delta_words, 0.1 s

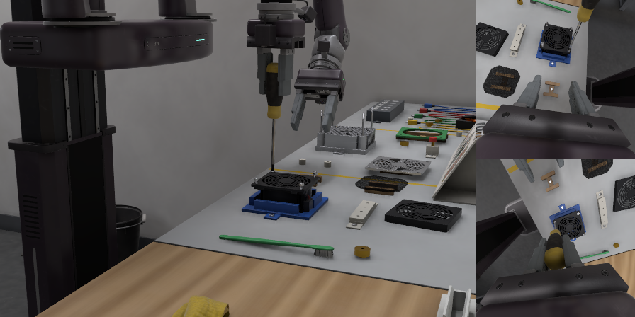R 67 135 1126, 0 100 0, 82 0 -58, 30. L 147 221 1239, -26 74 -62, -92 1 40, 55. Base. Camera 1163, 0 23 97, 100 0 0

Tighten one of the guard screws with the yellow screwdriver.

R down 2 near 1 cw 28 close 30 L right 0 B500500500
